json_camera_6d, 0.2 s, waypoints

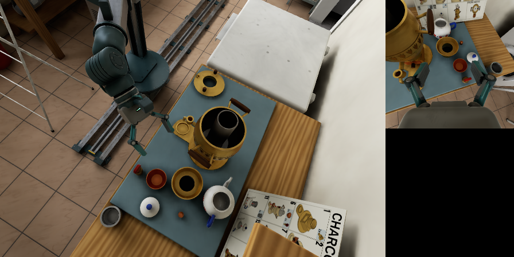R -98 38 545, 46 80 38, -67 59 -45, 90. Camera 718, 11 -39 -91
{"arm": {"position": [-0.098, 0.038, 0.545], "rotation": [0.587, 0.051, -0.808, -0.668, 0.594, -0.448], "gripper": 0.090}}

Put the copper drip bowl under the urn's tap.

{"arm": {"position": [-0.136, 0.131, 0.606], "rotation": [0.516, 0.004, -0.857, -0.624, 0.687, -0.373], "gripper": 0.089}}
